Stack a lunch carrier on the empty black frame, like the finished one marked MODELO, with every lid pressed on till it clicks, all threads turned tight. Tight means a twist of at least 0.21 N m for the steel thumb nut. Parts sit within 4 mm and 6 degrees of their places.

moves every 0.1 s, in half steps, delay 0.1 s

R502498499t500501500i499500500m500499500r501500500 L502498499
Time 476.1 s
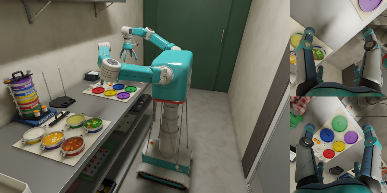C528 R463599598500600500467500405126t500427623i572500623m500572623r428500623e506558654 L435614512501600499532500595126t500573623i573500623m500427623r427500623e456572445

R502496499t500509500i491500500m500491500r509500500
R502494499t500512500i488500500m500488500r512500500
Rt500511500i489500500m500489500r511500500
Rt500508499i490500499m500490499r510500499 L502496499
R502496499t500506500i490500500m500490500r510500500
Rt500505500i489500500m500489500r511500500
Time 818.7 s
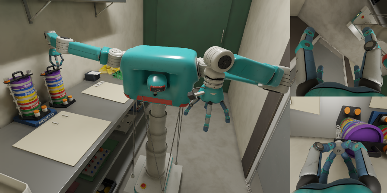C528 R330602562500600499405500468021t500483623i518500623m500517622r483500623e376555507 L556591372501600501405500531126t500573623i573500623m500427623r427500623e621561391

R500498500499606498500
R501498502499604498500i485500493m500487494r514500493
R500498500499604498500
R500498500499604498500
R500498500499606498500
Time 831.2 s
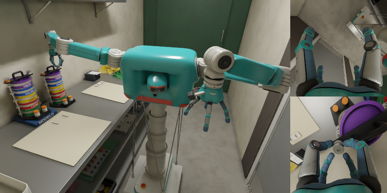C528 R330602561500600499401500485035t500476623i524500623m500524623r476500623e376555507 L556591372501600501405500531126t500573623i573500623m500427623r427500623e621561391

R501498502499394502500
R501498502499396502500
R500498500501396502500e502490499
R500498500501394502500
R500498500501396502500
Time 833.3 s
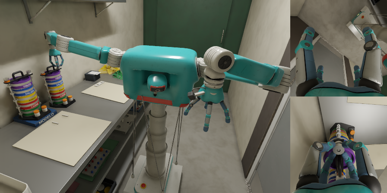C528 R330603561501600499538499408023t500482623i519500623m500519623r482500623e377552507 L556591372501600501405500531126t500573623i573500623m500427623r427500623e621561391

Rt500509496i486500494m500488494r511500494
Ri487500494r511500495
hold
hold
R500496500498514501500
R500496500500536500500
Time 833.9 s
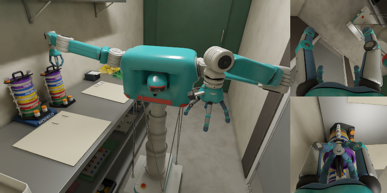C528 R330603561501600498534498406022t500482622i518500622m500518622r482500622e377552507 L556591372501600501405500531126t500573623i573500623m500427623r427500623e621561391

R500496500499566498500
R500496500499590498500e501500502
R501496502499602498500t500509496i486500493m500487494r513500494
R501496502499604498500t500510495i484500492m500486493r514500493
R501498502499606498500t500511495i483500492m500485493r515500493
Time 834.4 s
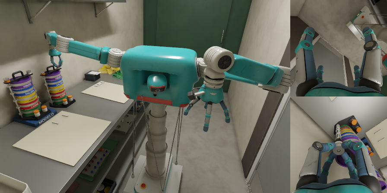C528 R330603562501600498447499415022t500482622i518500622m500518622r483500622e377553507 L556591372501600501405500531126t500573623i573500623m500427623r427500623e621561391

R500496500499606498500
R500496500499606498500t500511494i482500491m500484492r516500492
R500498500499604498500
R501496502499604498500t500512494m500484492
R501496502499606496500
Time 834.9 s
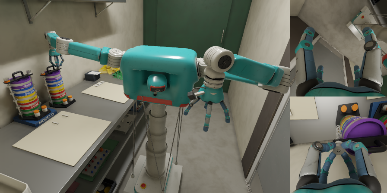C528 R330603562500600498400500497022t500482622i518500623m500518622r483500622e376555507 L556591372501600501405500531126t500573623i573500623m500427623r427500623e621561391

R501496502499606496500t500510495i485500492m500486493r513500493
R501496502501606498500
R500496500501604498500e501500496
R500496500499606498500t500511494i483499491m501485492r515499492
R502498501499606498500
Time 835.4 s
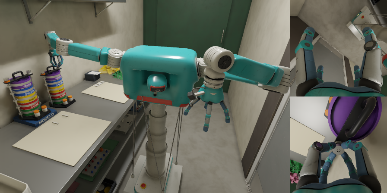C528 R330603561501600498442502582022t500482622i518500622m500518622r482500622e376556507 L556591372501600501405500531126t500573623i573500623m500427623r427500623e621561391

R502496501499606498500t500512494i482499491m501484492r517499492
R500496500499606498500i482499491r516499492
R500496500499606498500
R500496500501604498500
R500496500501604498500
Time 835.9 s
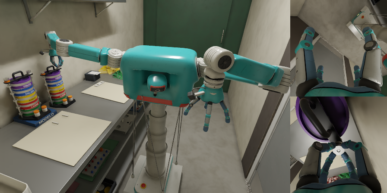C528 R330603561501600499527501596022t500482622i518500622m500518622r482500622e375558506 L556591372501600501405500531126t500573623i573500623m500427623r427500623e621561391

R500496500499606498500
R500496500499606498500
R500496500499604498500
R500496500499604498500e501494502
R500496500499606498500
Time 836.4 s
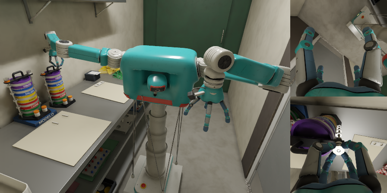C528 R330603561501600498595500531022t500483622i518500622m500518622r482500622e375559507 L556591372501600501405500531126t500573623i573500623m500427623r427500623e621561391

R500496500499606498500
R500498500501606498500
R500496500501600498500t500509496i486499493m500487494r513499494
R500496500499576498500t500503499i495500498m500496498r504500498
R500498500500548500500t500499500i501500500m500501500r499500500
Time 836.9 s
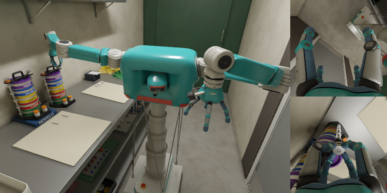C528 R330603561501600499583499445022t500482622i518500622m500518622r482500622e375560507 L556591372501600501405500531126t500573623i573500623m500427623r427500623e621561391

R501496502500524500500t500498500i502500500m500502500r498500500
Rt500497500i503500500m500503500r497500500
R501498502
Rr498500500
R502498499500498500500t500498500i502500500m500501500r498500500
R500494500500486500500t500498500i502500500m500502500
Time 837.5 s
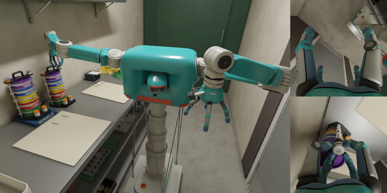C528 R330603561501600499577499437030t500478623i522500623m500522622r479500622e375560507 L556591372501600501405500531126t500573623i573500623m500427623r427500623e621561391

R501490502500466500500m500502501r498500501
R501492502499436502500t500498501r498500501
R501496502499408502500
R501498502499398502500i501500500m500501500
R500500500501396502500
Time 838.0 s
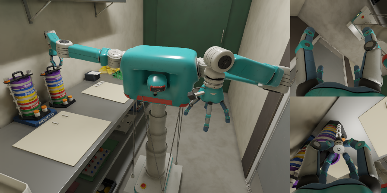C528 R330601561501600498599499486034t500476623i523500623m500524623r477500623e375560507 L556591372501600501405500531126t500573623i573500623m500427623r427500623e621561391

R502498499501396502500e501492496
R502498499499394502500
R501498502499396502500
R501498504501394502500
R501498502501394502500
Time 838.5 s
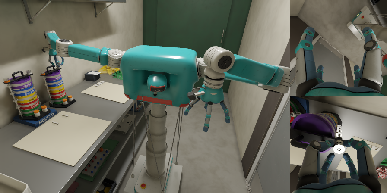C528 R330602561501600499559501581035t500476624i524500623m500524623r476500623e376558507 L556591372501600501405500531126t500573623i573500623m500427623r427500623e621561391

R500498500499394502500
R501498502499396502500
R501498502501396502500
R501498502501396502500e502490499
R500498500499394502500
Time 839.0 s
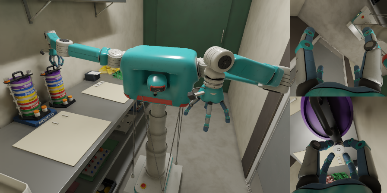C528 R330602561501600499474501597035t500476624i524500623m500524623r476500623e376557507 L556591372501600501405500531126t500573623i573500623m500427623r427500623e621561391

R501496502499394502500
R501496502501396502500
R501498502501396502500
R500498500499396502500
R501498502499394502500
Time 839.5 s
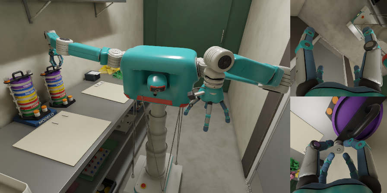C528 R330602561501600499405501532035t500476624i524500623m500524623r476500623e376556507 L556591372501600501405500531126t500573623i573500623m500427623r427500623e621561391

R501498502501396502500
R501498502501394502500e502492499
R500498500501394502500
R500498500499396502500
R500498500499396502500
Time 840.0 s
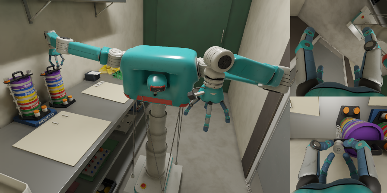C528 R330602561501600499421500439035t500476624i524500623m500524623r476500623e376554507 L556591372501600501405500531126t500573623i573500623m500427623r427500623e621561391

R501498502501394502500
R501498502501394502500e504490499
R500498500501394502500
R500498500499400502500
R500502500499424502500
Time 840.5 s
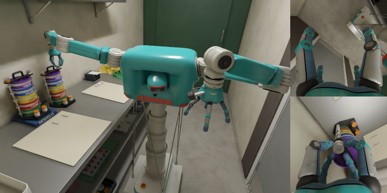C528 R330602561501600499508498400035t500476624i524500623m500524623r476500623e377552507 L556591372501600501405500531126t500573623i573500623m500427623r427500623e621561391

R501504502501452502500
R501504502500476500500
R500500500500492500500
hold
Rt500505499i497500500m500496500r504500500
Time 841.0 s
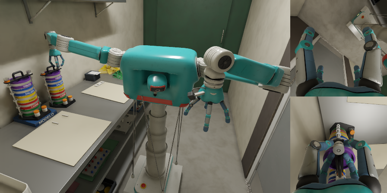C528 R330603561501600498539498408035t500476624i524500623m500524623r476500623e377552507 L556591372501600501405500531126t500573623i573500623m500427623r427500623e621561391

Rt500512499i489500500m500488500r511500500
Rt500509500i491500500m500491500r509500500
Rt500504499i494500498m500494498r506500498
Rt500507495i490500494m500490493r510500493
Rt500512492i483500490m500483489r517500489
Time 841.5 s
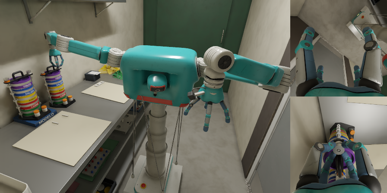C528 R330603561501600498538498408023t500482624i519500623m500518624r482500624e377552507 L556591372501600501405500531126t500573623i573500623m500427623r427500623e621561391

hold
Ri484500492m500485492r515500492
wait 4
R502494499
hold
hold
R502494499500516500500
R502494499500536500500
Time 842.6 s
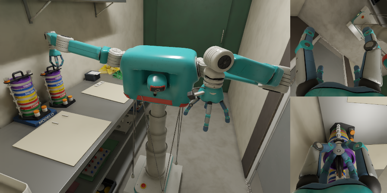C528 R330603561501600499537498407021t500483622i518500622m500517622r483500622e377552507 L556591372501600501405500531126t500573623i573500623m500427623r427500623e621561391

R502494499499566498500
R502494501499594498500
R502494501499608498500
R502494499499610498500
R502494499499610498500
